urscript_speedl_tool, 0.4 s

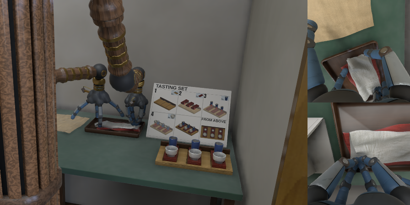R -68 588 1564, 0 100 0, -57 0 82, 0, tips 0 -8 179, 11 0 180, 0 7 181, -11 0 180. L -280 575 1561, -4 99 14, -29 -15 94, 85, tips 0 35 179, 139 0 161, 0 -70 179, -139 0 161. Base. Camera 617, 2 28 96, 100 -6 0

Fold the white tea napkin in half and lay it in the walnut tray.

speedl(in_tool([0.000, 0.000, 0.000, 0.00, 0.00, 0.00]), a=5) # right
rq_move(255) # right
set_thumb([0.000, 0.000, 0.000]) # right
set_index([0.000, 0.000, 0.000]) # right
set_middle([0.000, 0.000, 0.000]) # right
set_ring([0.000, 0.000, 0.000]) # right
speedl(in_tool([-0.004, -0.042, -0.023, 0.20, -0.01, 0.00]), a=5) # left
rq_move(144) # left
set_thumb([0.000, 0.000, 0.000]) # left
set_index([0.000, 0.000, 0.000]) # left
set_middle([0.000, 0.000, 0.000]) # left
set_ring([0.000, 0.000, 0.000]) # left
set_base([0.000, 0.000, 0.000])
